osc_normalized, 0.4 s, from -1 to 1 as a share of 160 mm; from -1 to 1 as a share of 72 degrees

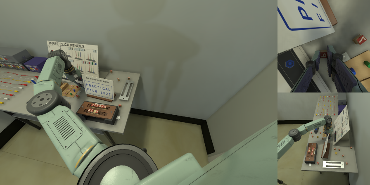R 883 131 814, -8 -18 -98, -37 92 -14, 15. Base. Camera 228 -32 1344, 61 -27 -75, -41 -91 0

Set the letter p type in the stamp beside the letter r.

[0.006, 0.018, 0.452, 0.000, 0.000, 0.000, 1.00, 0.000, 0.000, 0.000]
